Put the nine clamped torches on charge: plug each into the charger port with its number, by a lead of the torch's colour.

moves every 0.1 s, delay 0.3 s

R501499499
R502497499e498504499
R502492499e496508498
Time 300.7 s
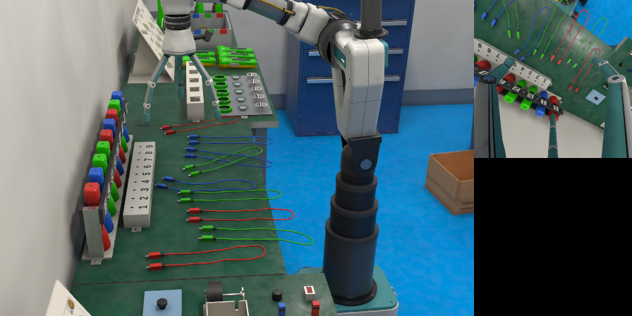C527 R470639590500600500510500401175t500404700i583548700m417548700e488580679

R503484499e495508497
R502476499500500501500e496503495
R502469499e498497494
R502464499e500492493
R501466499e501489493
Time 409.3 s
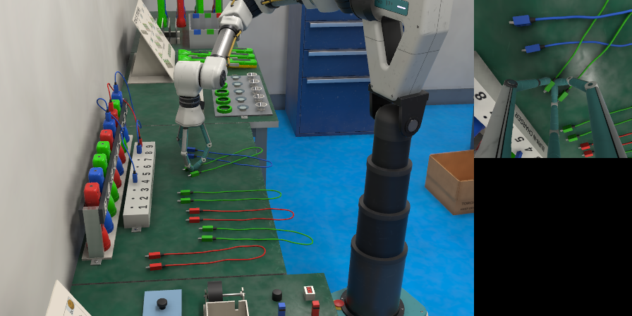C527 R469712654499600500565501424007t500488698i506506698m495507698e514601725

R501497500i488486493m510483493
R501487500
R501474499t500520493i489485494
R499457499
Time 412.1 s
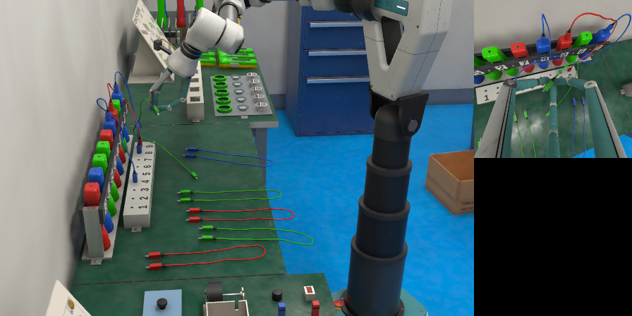C527 R445661645444580522550512586006t500486699i506504697m494504698e505596717

R483557489526486524500t500524491i492483494m509482494
R480557490519492522500t500526489i490482492m511481491
R479551493512495518500t500529488i487480491m514479490
R479538497t500526490i491482493m509481492
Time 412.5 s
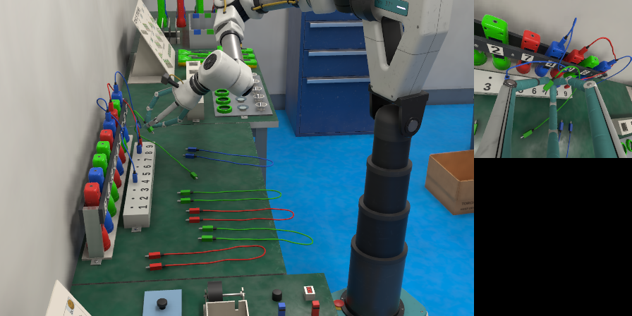C527 R439675642424558530528488595006t500486699i506504698m494504698e501607707

R481527500t500521492i495486496m506485495
R487516502500500502500
hold
Rt500523491
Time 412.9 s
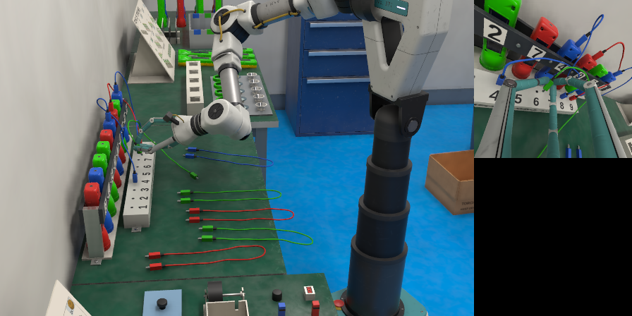C527 R431689641415542532526481595006t500486699i506503698m494504698e500616698

hold
hold
R502505499499500500500
R502512498497501500500
R501515499
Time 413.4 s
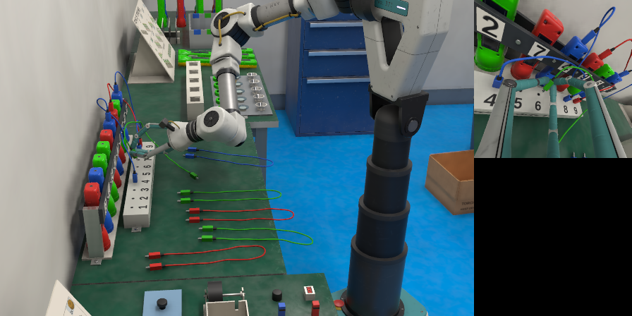C527 R429691642415542532527482595006t500486699i506504698m494504698e500617697

R499514501
R499510502
R501508501
R503506499
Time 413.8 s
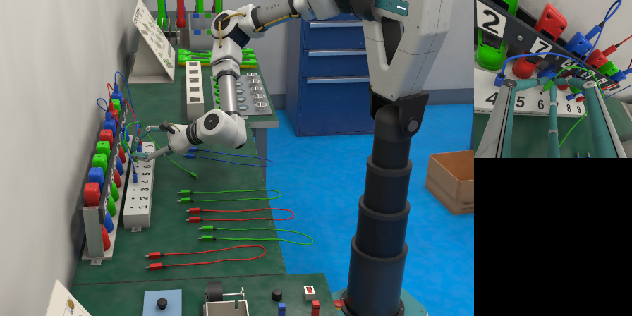C527 R429695641415543532527484595006t500486699i506504698m494504698e500619696

R506504497500500499500
R508503497499500497500t500525490i491483493m508482493
R509501497498499495500t500527489i487482491m510480492
R509501498498499493500t500529488i484480490m512479490
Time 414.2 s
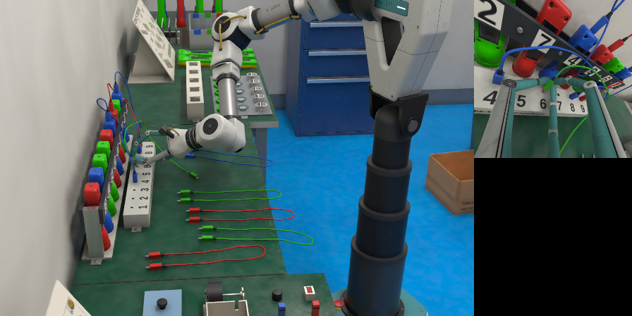C527 R429697642415542532528485595007t500486699i507504698m495504698e500620696

R509500498498499492500m512478490
R509500498498500492500i485481491
R509501498498500493500i486481491m511478490
hold
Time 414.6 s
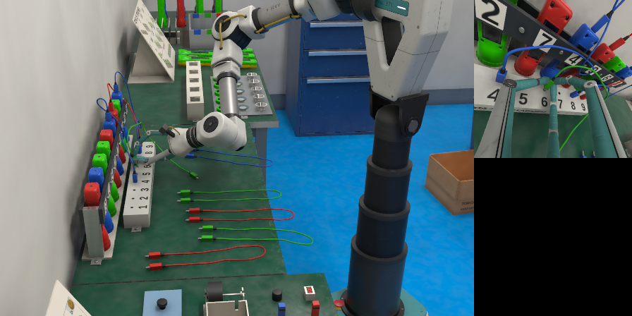C527 R430697641417546531527486595006t500486699i507503698m495504698e500619697

hold
Rt500530487i488481492m510478490
hold
hold
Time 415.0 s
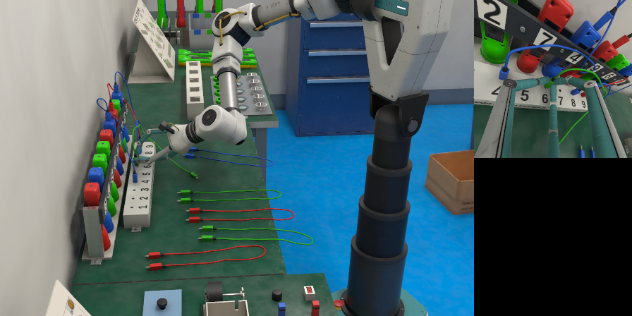C527 R432697641420551530526486595006t500485699i506503697m495504698e501617698

R505503500498500500500t500534485i484478490m515476488
R506504500497500502500t500535484i483478489m515475487
R506505500497500503500
R506507500498499502500m515474487
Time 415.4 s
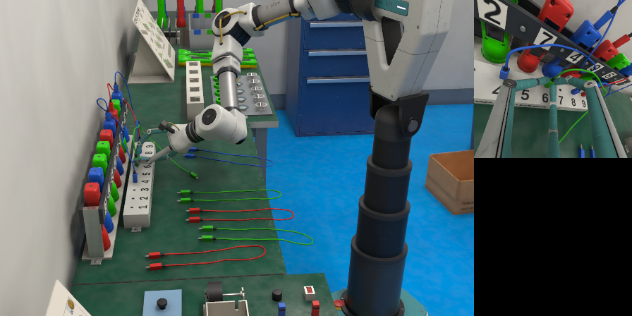C527 R432697641420552530526486596006t500485699i506503697m495503698e501617699

R505508500
R505509500i484477490m514474488
R504508499
R504506499500500499500
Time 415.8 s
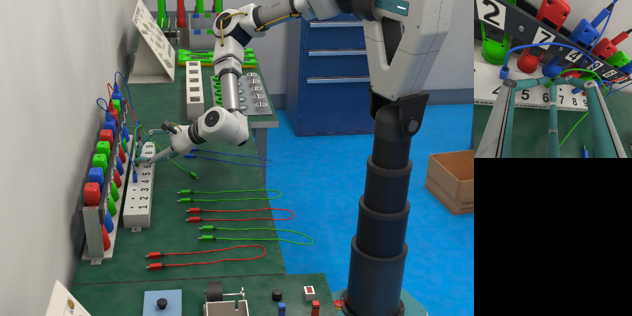C527 R432698641418549528527490596005t500485699i506503697m495503698e501618699

hold
hold
hold
R504502499
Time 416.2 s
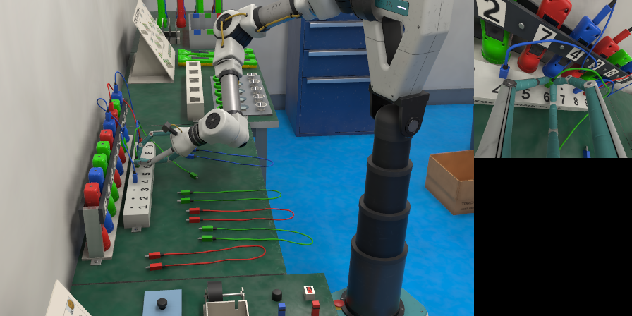C527 R432698641417549528527491596006t500485699i507503697m496503698e502619699

R504500499t500527488i488483493m513487492
R504499499t500510497i496494498m503493498
Rt500499500i501500500m499500500
Rt500499500i501500500m499500500
Rt500499500i502500500m498500500
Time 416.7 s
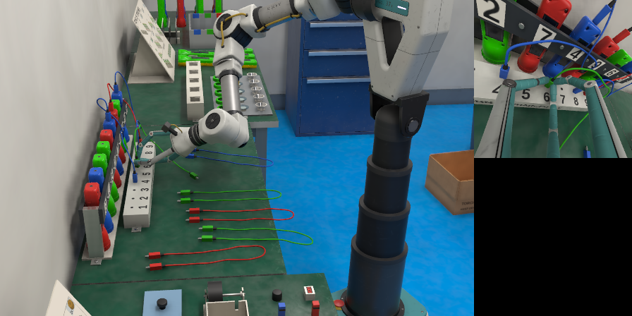C527 R432698641417549528527490596006t500485699i507503697m496504698e502619699

Rt500499500i502500500m497501500
Ri501500500
hold
R503497499t500498500i501500500m498501500
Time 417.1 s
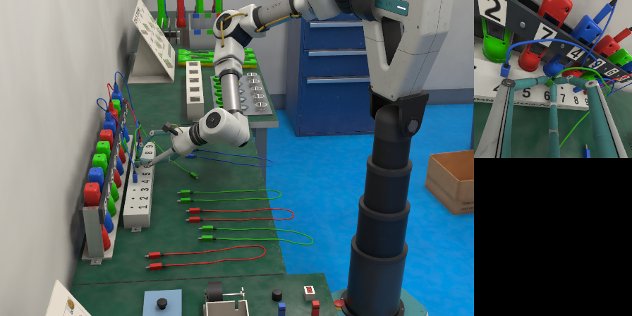C527 R433699641418550528526490596012t500482700i510505698m494505698e502619699

R510492497t500495500i507504501m491504501
R520485494t500496500i508505501m491504501e499495502
R533478490t500499500m493503501
R542474488499500499500t500501500i502502501
R546472489495502490500i501501501m498501500
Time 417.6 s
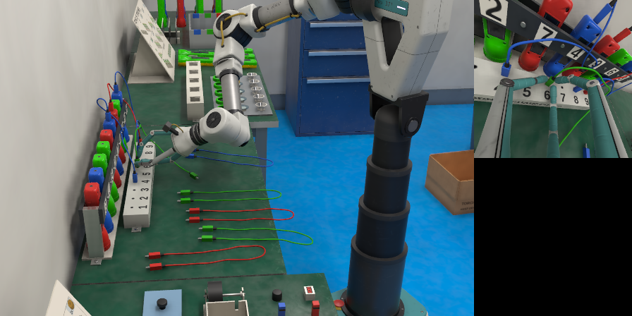C527 R434698641418550528526490596023t500478700i514507698m487508699e502618699

R544472491489504481500t500501500
R537475496483507471500i500501500
R531481499479510465500
R525486503477512462500
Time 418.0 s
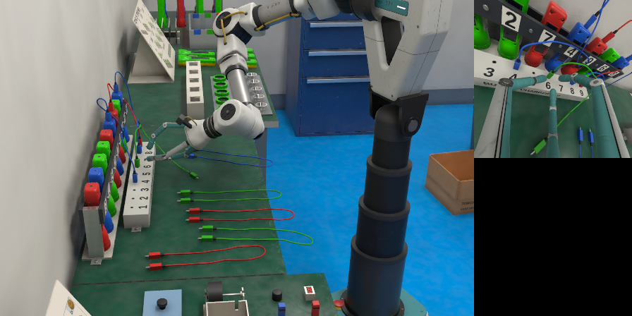C527 R447691637421555527527492596030t500478700i518510699m482510699e502616702

R522490505477515461500
R519494507478516460500
R518498508480518460500
R520504510483522466500
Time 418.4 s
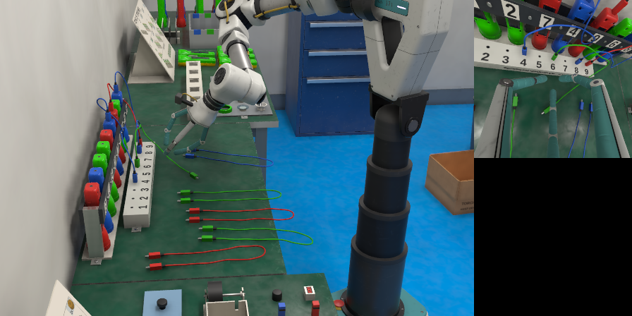C527 R458687637449584518536501593030t500479700i518511699m481511699e504605713

R523509512486525474500
R522517512492524484500
R519521511496521492500
R512517506
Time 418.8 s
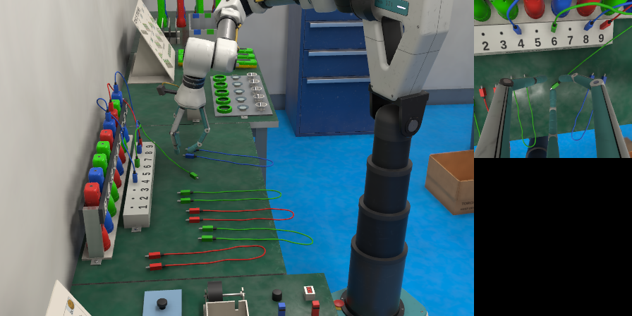C527 R466689639489599504555502583030t500479700i518511699m481511699e508598720

R507510503500507499500
hold
hold
hold
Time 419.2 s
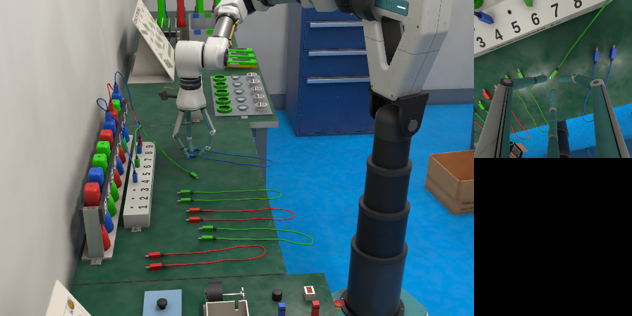C527 R472695642500600500572500570030t500479700i518511699m481511699e510599722

R499517505500495500500
R497534509500491500500
R498541510500491500500
R499536506
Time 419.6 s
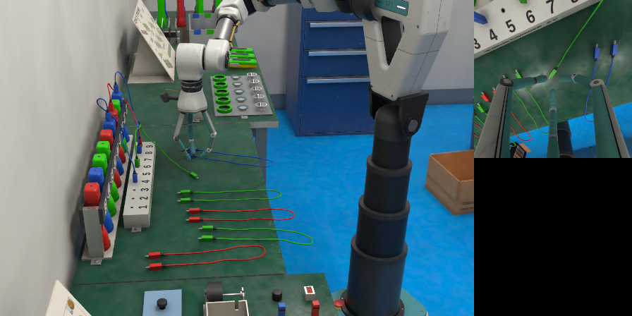C527 R472695642500600500572500569030t500479700i518511699m481511699e510599722

R501526502
R501518500
R501511500e498500498
R501506500t500503500i498499500m502499500e499499499
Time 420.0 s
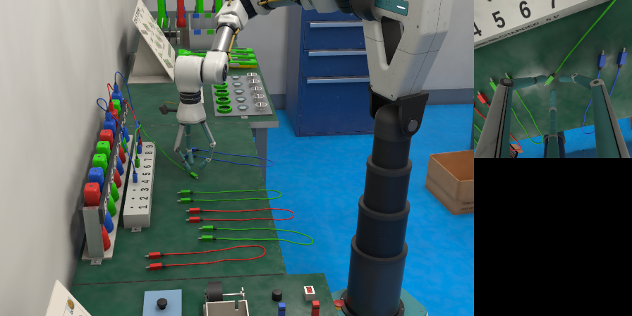C527 R471707645501600500566499575030t500479700i518511699m481511699e510603721

R501502499t500505500i496497500m504498500
Rt500505500
Rt500505500i496498500m503498500
Rt500505500i496498500m503498500
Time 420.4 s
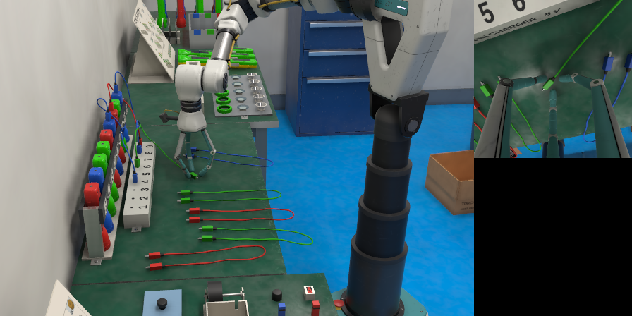C527 R471711645500600500566500575027t500481700i517510699m483510699e509603720

Rt500505500i496498500m503498500
Rt500505500i496497500m503498500
Rt500502500i499499500m501500500
Rt500511496i489493495m511493495
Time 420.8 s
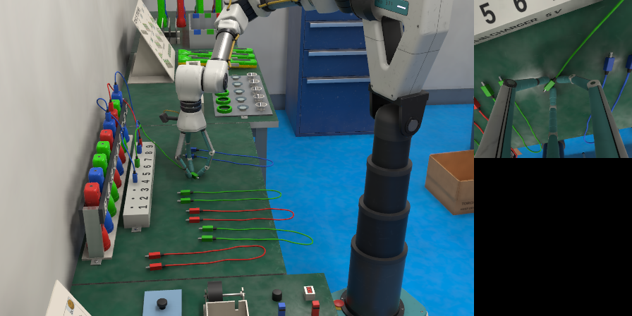C527 R471711644500600500566500575017t500486700i512507699m487508699e509603720

Rt500520492i478487489m522486490
Rt500525489i472483486m528482486
Rt500525489i477482487m522482488
Ri478481488m520481489
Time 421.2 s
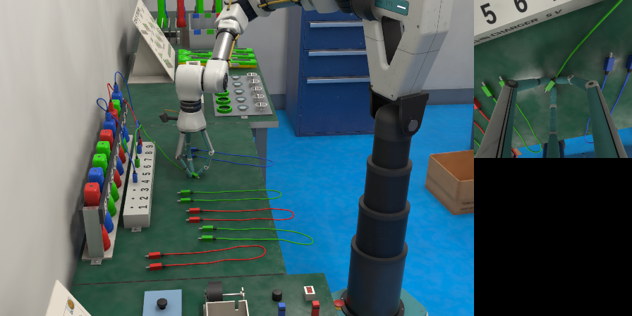C527 R471711644500600500566500575010t500488699i508506698m491507698e509603720

Rt500517494i487485493m511485494
Rt500518493m512484493
Rt500521492i483483490m514482491
Rt500524491i480481489m517480490
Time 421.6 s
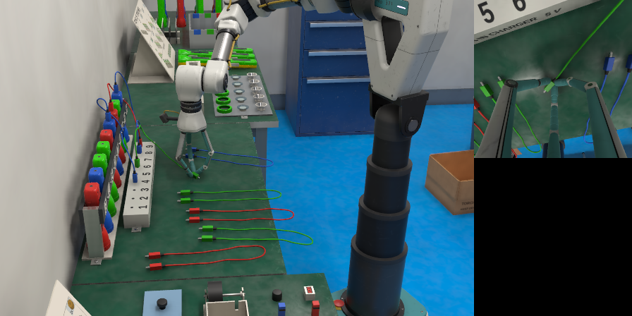C527 R471712645500600500566500575006t500489698i505506697m495507697e509603720

R501498500t500525490i479480488m519479489
R501488500i480480488
R500475500m518479489
R499458499t500519494i490485494m509484494
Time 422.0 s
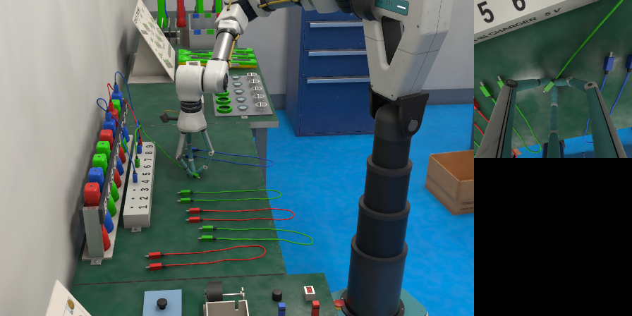C527 R471712645500600500566500575006t500488699i505506697m494506697e509603720

R497445499t500518493i491485494m508484494
R495435500t500520493
R492429501t500523491
R489426502500499500500
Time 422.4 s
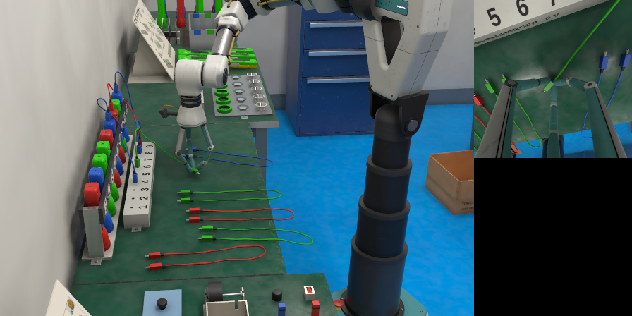C527 R470704645500600500566500575006t500487699i505505698m494505697e510600722

R486425503500497500500t500522491i491485494m507484494
R483426505500496500500
R480428508501494500500t500521492i492485495
R476431513502492502500
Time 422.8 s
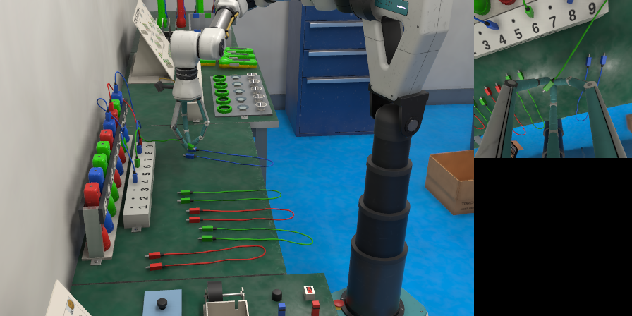C527 R467682645500600500566501575006t500487699i506505698m494505697e511593725

R473434518504491505500m506484495
R471443523509490512500e501484503
R470453528514489520500
R469467532520488527500i493485494
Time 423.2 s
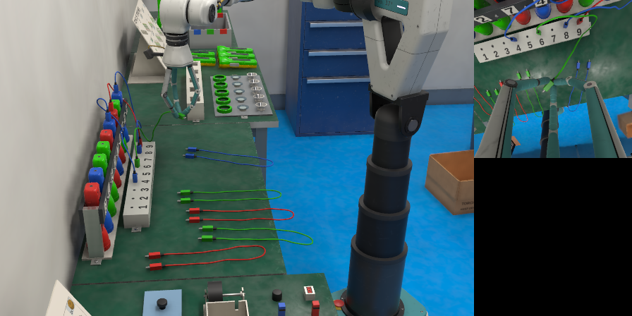C527 R460660648498600500561501579006t500487699i506504698m494505697e511587725

R468480535523488531500t500523491i492483493m507483494
R467494537525489533500t500524491i490482493m508482494
R465505537526489533500t500525490i488481492m511480492
R463514536527490533500t500528488i485479490m514479490
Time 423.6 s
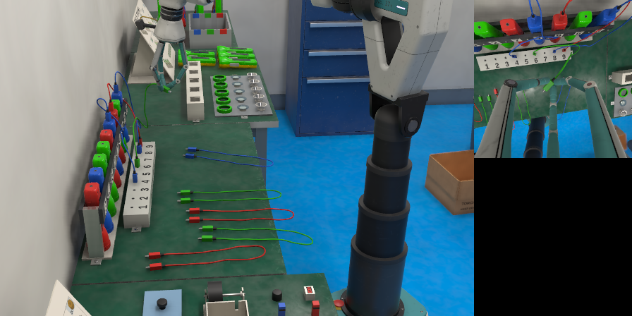C527 R448645659477596514551500586006t500486699i506504698m494505698e512584727

R460520533527492533500i486479490
R457525529526494534500m513479490
R454527525524496533500i487479490
R455526520519497527500
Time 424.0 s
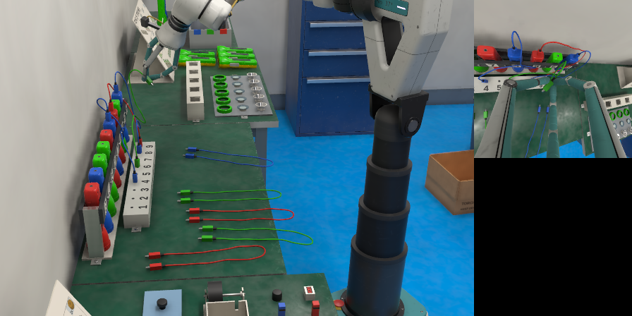C527 R434646672443575534542490590006t500486699i505504698m493504697e515589729

R457523516513498520500
R464518513i488479491m512479491
R472514510503499506500t500522492i494485495m506485495
R483508506t500521492
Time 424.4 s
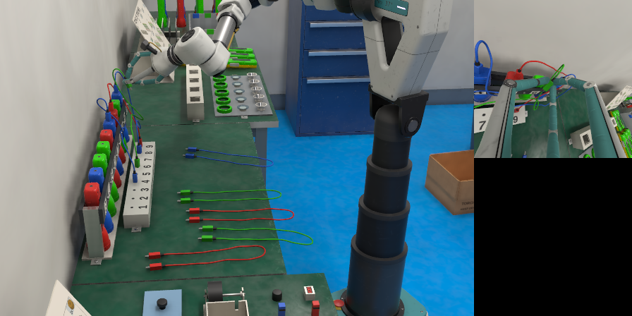C527 R418653681423542547543482588006t500486699i505503697m493504697e512597725

hold
Rt500522491
hold
hold
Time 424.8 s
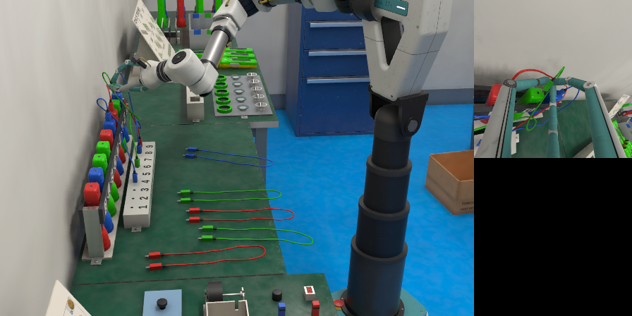C527 R409657685419535548544481588006t500486699i505503698m493504697e511600723

R502504499500500501500
R501510499499500502500
R500513500
R498512502
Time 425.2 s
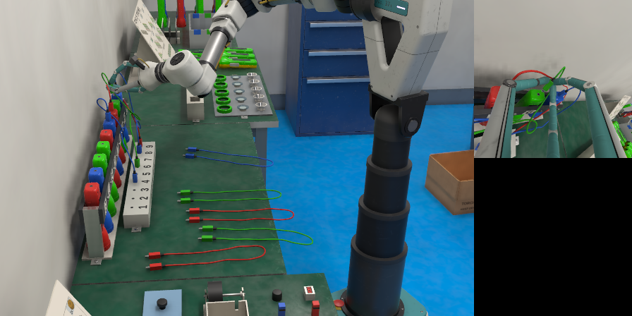C527 R408657685419535548544482588006t500486699i505503698m493504697e511600723

R499510502
R501508501
R503506499
R505504497500500499500
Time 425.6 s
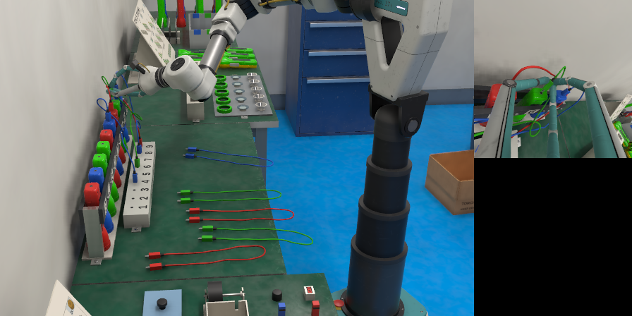C527 R408662685419534547544483588006t500486699i505503698m493504697e510602722

R506503497499500498500t500525491i490483493m508483494
R507502497498500496500t500527489i487481491m510482492
R507501497498499495500t500529488i484480490m512480491
R507501497497499494500
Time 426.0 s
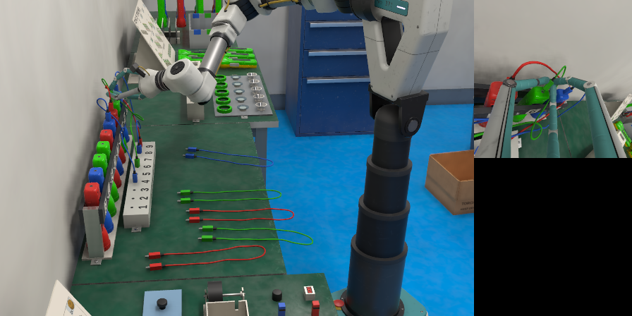C527 R408663685419534548544483588007t500486699i507503698m494504697e510602722

R507501497i485480490m511480491
R507501497498500495500i486480490
hold
R505502498499500497500i487480492m510479492
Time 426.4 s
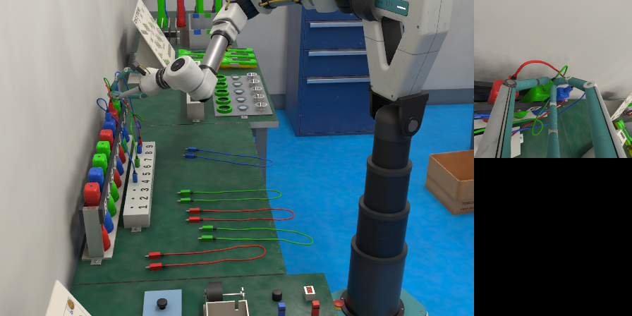C527 R409663685420538546543484589006t500486699i506503697m495504697e511601723

hold
hold
hold
R505503499499500500500t500534485i483477488m514477488
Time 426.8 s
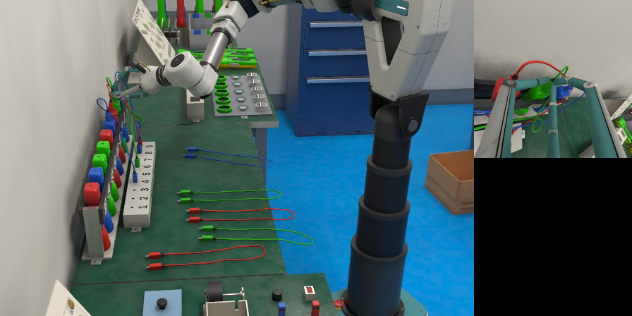C527 R410663684421540546543484589006t500485699i506503697m494503698e511600723

R505505499499500502500t500535485i483476488m515476488
R506506500499500503500t500535484
R505508499499500503500
R504509499
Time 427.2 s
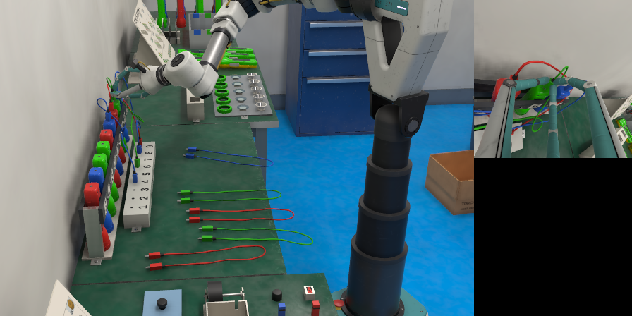C527 R410663684421540546544485589005t500486699i505503697m494503698e511600723

R504509499
Ri484476489m513475488
hold
R503508499
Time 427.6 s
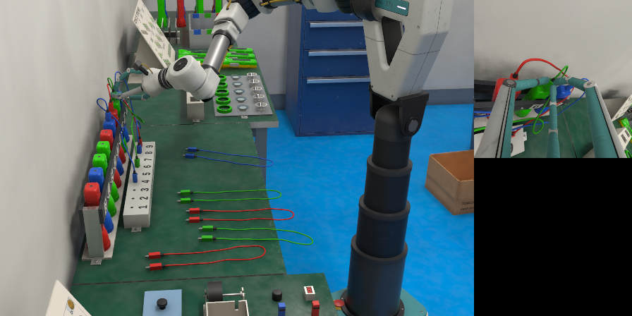C527 R410664684419537546544488589005t500486699i506503697m495503698e511601723

hold
hold
hold
hold
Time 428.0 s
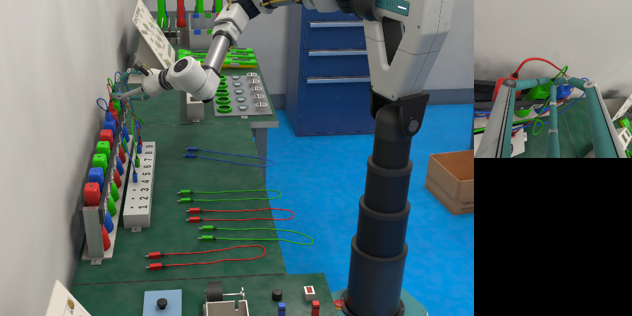C527 R410664684419537546544488589005t500485699i505503697m495503698e511602723

R504502500
R504500500t500527489i488482492m513487492
Rt500509497i496494498m503493498
Rt500499500i501500500m499500500
R503500500t500499500i501500500m499500500
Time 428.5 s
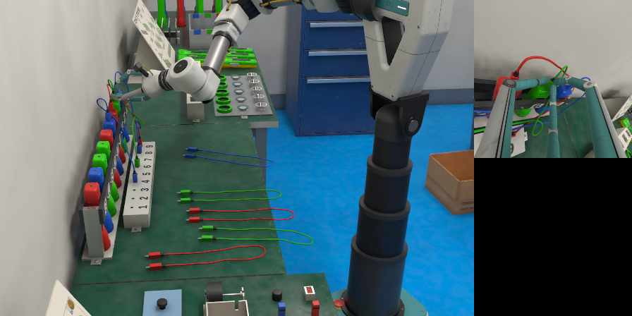C527 R410664684419537545544487589005t500485699i505503697m495503698e511602723

Rt500499500i502501500m498501500
R502499499m497501500
Rt500500499i501500500
hold
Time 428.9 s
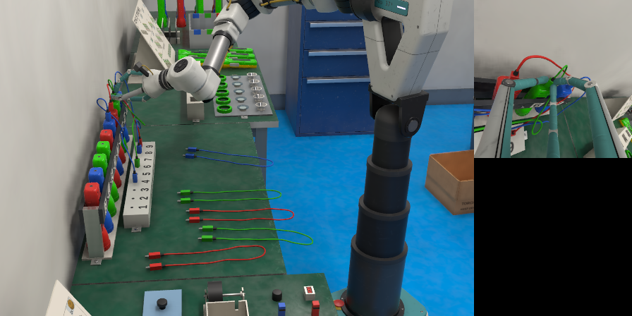C527 R411665684419538545544487589010t500482699i507504697m494504698e511601723

R503497499t500498499i502501500m498501500
R511493494t500495500i509505501m492505501e500494502
R522487488i509505502m492505502
R536483478t500499501m494504501
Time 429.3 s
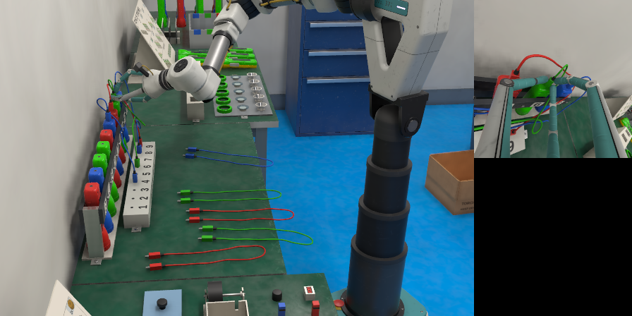C527 R411665684420538545544487589014t500481699i509505697m491505698e511601723

R545482471498500497500t500502501i502502501m497501501
R545483468492500485500i501501500
R541486468485501472500m499500500
R535491468478502463500
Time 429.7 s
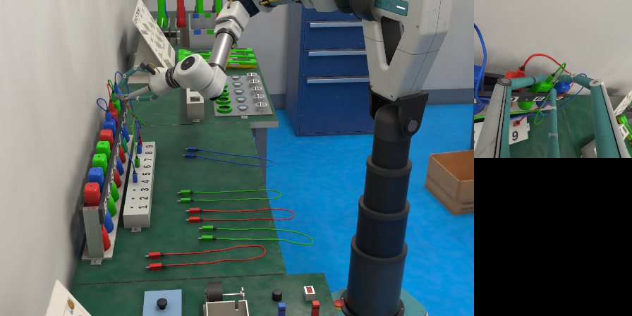C527 R420661679420539545543487589029t500478699i518510699m483510699e511600724

R531497467473503459500
R527501467469510462500
R524505468467518466500
R521508470468528471500
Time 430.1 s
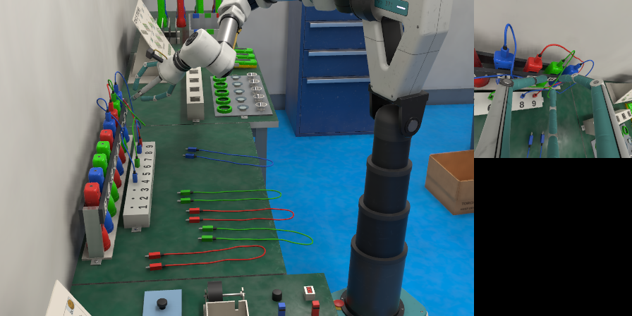C527 R432661668439571535542491590029t500479700i518511699m482510700e512594725

R519509471470536474500
R518511472474541477500
R518513472478545480500
R520516470484548485500e490504487
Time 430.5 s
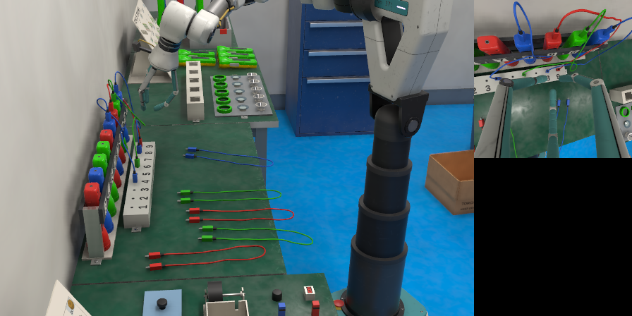C527 R441665658474595516562504578029t500479700i518511699m482510699e509591723

R522519468489550490500
R523521466494551494500
R524523465497552497500
R524524465499553499500
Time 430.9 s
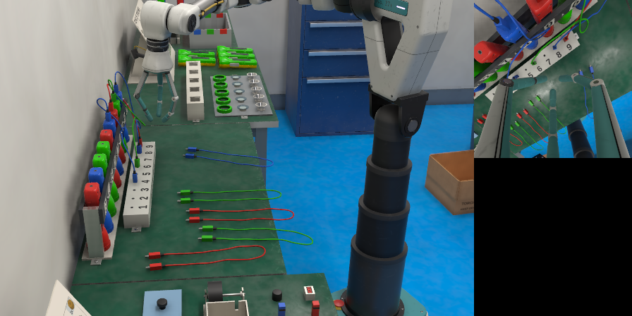C527 R448670648497600502593502536029t500479700i518511699m482510699e506593719

R524524464500554500500
R523524465500554500500
R522524466500554500500
R520525468500554500500e494517484
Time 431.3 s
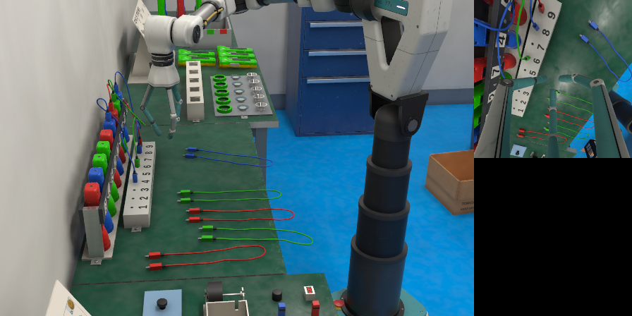C527 R455678636500600500598500480029t500479700i518511699m482510699e503597714

R519524470500554501500
R518523474500552501500
R516522476500548501500
R513521480499541500500
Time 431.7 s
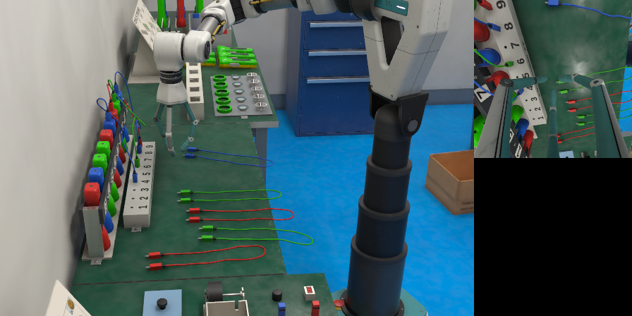C527 R461686626500600501570500428029t500479700i518511699m482510699e501603708

R510520484499533500500
R507514490500521500500
R504507495500511500500
hold
